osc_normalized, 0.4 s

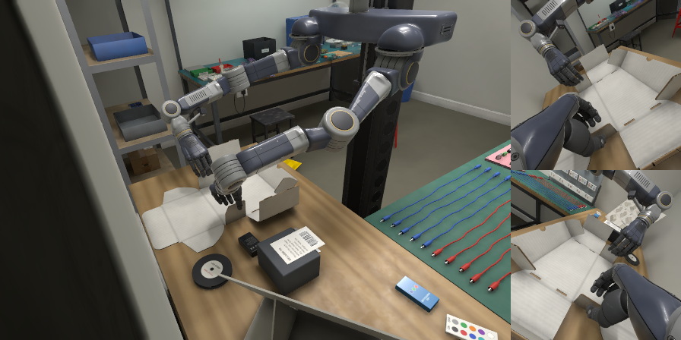R 603 -106 73, -17 4 -98, -5 100 5, 23, tips 15 28 124, 21 66 126, 4 66 125, -13 66 122, -28 68 109. L 605 123 72, -18 -4 -98, 6 100 -5, 23, tips 15 -28 125, 21 -66 125, 4 -65 125, -12 -66 122, -27 -68 110. Base. Camera 880 787 637, -39 -75 -54, -86 51 -7

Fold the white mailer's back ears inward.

[0.004, 0.000, -0.102, 0.000, 0.003, 0.000, 0.52, 0.000, 0.000, 0.000, 0.000, 0.000, 0.000, 0.000, 0.000, 0.000, 0.000, 0.000, 0.000, 0.000, 0.000, 0.000, 0.004, 0.007, -0.095, 0.000, 0.000, 0.000, 0.51, 0.000, 0.000, 0.000, 0.000, 0.000, 0.000, 0.000, 0.000, 0.000, 0.000, 0.000, 0.000, 0.000, 0.000, 0.000, 0.000, 0.000, 0.000]
